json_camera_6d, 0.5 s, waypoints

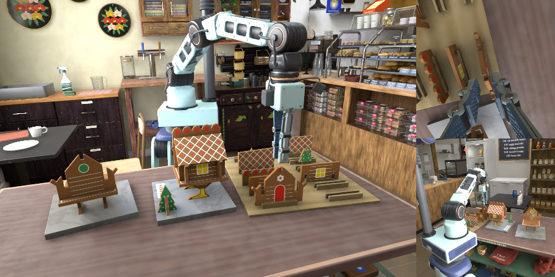R 188 37 704, 4 95 31, 14 31 -94, 22. Base. Camera 427, -4 -95 -31
{"arm": {"position": [0.188, 0.037, 0.704], "rotation": [0.989, -0.079, 0.123, 0.141, 0.307, -0.941], "gripper": 0.022}, "base": [0.000, 0.000, 0.000]}

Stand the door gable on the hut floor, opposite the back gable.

{"arm": {"position": [0.189, 0.083, 0.719], "rotation": [0.990, -0.081, 0.117, 0.136, 0.307, -0.942], "gripper": 0.022}, "base": [0.000, 0.000, 0.000]}
